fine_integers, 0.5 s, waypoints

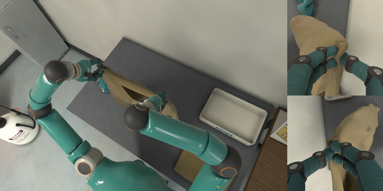R 405 4 497, 57 -9 -82, -81 12 -58, 0, tips 0 -11 144, 12 -1 146, -12 2 146. L 448 309 495, 57 -8 -82, 81 -12 58, 0, tips 0 14 145, 12 -3 147, -12 -3 146. Base. Camera 171 -95 1170, 32 24 -92, 40 -91 -10
40485,438,49727,-17422,20235,-6454,0,0,-1097,14396,1151,-63,14618,-1151,164,14574,44773,30940,49484,19904,17125,5433,0,0,1355,14476,1152,-312,14702,-1152,-283,14584,0,0,0

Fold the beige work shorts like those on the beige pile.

40299,727,53665,-16380,19450,-7723,39,0,1605,12766,1151,-2322,13105,-1151,-1989,13245,44784,31280,53397,18946,16262,6467,0,0,-1630,12731,1151,2270,13160,-1152,1962,13224,-2,0,0
